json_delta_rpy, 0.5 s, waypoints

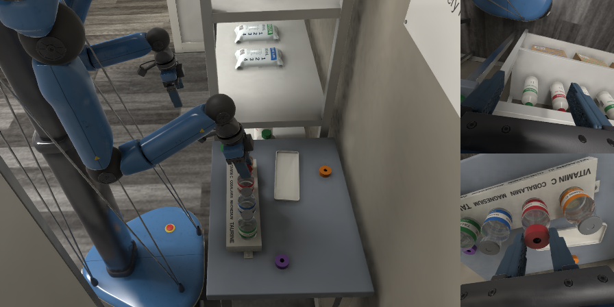R 431 -160 122, 26 -3 -97, 12 99 0, 36. L 220 229 93, 15 0 -99, 0 100 0, 94. Base. Camera 390 -888 962, 0 68 -73, 100 -5 -4

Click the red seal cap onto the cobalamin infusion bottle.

{"right": {"position": {"x": -0.2, "y": -1.1, "z": -11.8}, "rotation": {"roll": 0.2, "pitch": 1.1, "yaw": 0.0}, "grip": 0.00}, "left": {"position": {"x": 1.8, "y": -0.3, "z": -0.4}, "rotation": {"roll": 0.0, "pitch": 0.1, "yaw": 0.0}}}
